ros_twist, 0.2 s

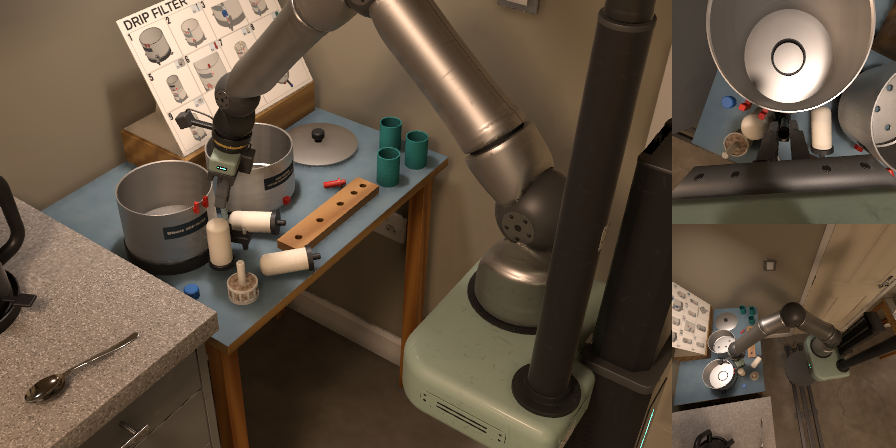R 626 33 914, 18 11 -98, 49 -87 -1, 13. Base. Camera -284 891 1809, 48 -63 -61, -80 -60 -1

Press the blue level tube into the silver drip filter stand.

twist: {linear: {x: -0.001, y: 0.000, z: 0.010}, angular: {x: 0.00, y: 0.00, z: 0.00}}
gripper: {position: 0.000}
cmd_vel: {linear: {x: 0.000, y: 0.000}, angular: {z: 0.00}}
